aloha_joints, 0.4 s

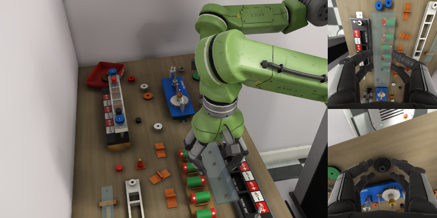R joints -5 -22 14 104 140 119 70, 336 -174 38, 0 1 -100, 25 97 0, 38, tips 19 -27 146, 18 27 147, -18 27 146, -18 -27 146. L joints -5 -23 53 80 126 141 -49, 425 166 150, -1 0 -100, 100 0 -1, 38, tips 18 27 146, 18 -27 146, -18 -27 146, -18 27 146. Torso joints 834. Base. Camera 587 585 683, -11 -74 -66, -98 17 -3
[-0.086, -0.410, 0.921, 1.391, 2.198, 2.453, -0.863, 0.30, 0.018, 0.027, 0.146, 0.018, -0.027, 0.146, -0.018, -0.027, 0.146, -0.018, 0.027, 0.146, -0.087, -0.387, 0.251, 1.812, 2.447, 2.070, 1.215, 0.30, 0.019, -0.027, 0.146, 0.018, 0.027, 0.147, -0.018, 0.027, 0.146, -0.018, -0.027, 0.146, 0.834, 0.000, 0.000, 0.000]

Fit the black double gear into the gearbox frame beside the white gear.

[-0.086, -0.410, 0.921, 1.391, 2.198, 2.454, -0.864, 0.19, 0.018, 0.013, 0.142, 0.018, -0.007, 0.140, -0.018, -0.006, 0.139, -0.018, 0.007, 0.140, -0.088, -0.370, 0.220, 1.781, 2.487, 1.997, 1.256, 0.31, 0.019, -0.027, 0.146, 0.018, 0.027, 0.147, -0.018, 0.027, 0.146, -0.018, -0.026, 0.146, 0.834, 0.000, 0.000, 0.000]
